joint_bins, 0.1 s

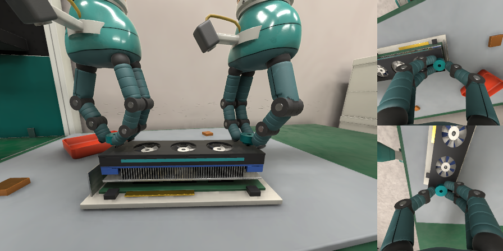R joints 111 59 -65 129 -80 94 -100, 372 -94 90, 0 0 -100, 96 27 0, 16, tips 0 -17 145, 12 16 146, -12 16 146. L joints 116 62 -71 129 -78 89 170, 373 97 93, 0 0 -100, 23 97 0, 15, tips 0 17 146, 12 -15 146, -12 -15 146. Torso joints 382. Base. Camera 188 -2 140, 98 -2 -20, -2 -100 0

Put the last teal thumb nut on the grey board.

127 127 128 128 127 129 85 2 128 128 128 128 128 128 128 128 128 127 128 127 128 127 128 128 0 128 128 128 128 128 128 128 128 128 129 128 128 128
